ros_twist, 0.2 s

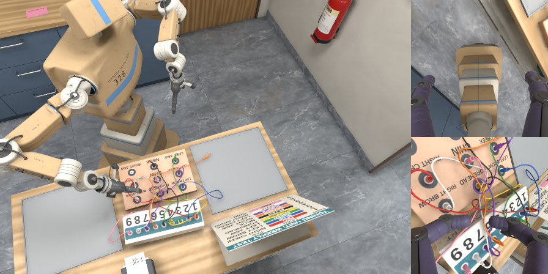R 310 -490 153, 52 25 -82, 84 1 54, 22, tips 0 -19 130, 0 19 131. L 347 -18 188, 0 0 -100, 0 -100 0, 126, tips 0 75 146, 0 -74 147. Base. Camera 642 -785 1310, -9 47 -88, 97 26 3

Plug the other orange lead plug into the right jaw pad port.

right_twist: {linear: {x: 0.162, y: 0.211, z: -0.032}, angular: {x: -0.74, y: -0.55, z: 1.41}}
right_gripper: {position: 0.022}
right_thumb: {thumb_x: 0.000, thumb_y: 0.000, thumb_z: 0.000}
right_index: {index_x: 0.000, index_y: 0.000, index_z: 0.000}
left_twist: {linear: {x: 0.000, y: 0.000, z: 0.000}, angular: {x: 0.00, y: 0.00, z: 0.00}}
left_gripper: {position: 0.126}
left_thumb: {thumb_x: 0.000, thumb_y: 0.000, thumb_z: 0.000}
left_index: {index_x: 0.000, index_y: 0.000, index_z: 0.000}
cmd_vel: {linear: {x: 0.000, y: 0.000}, angular: {z: 0.00}}
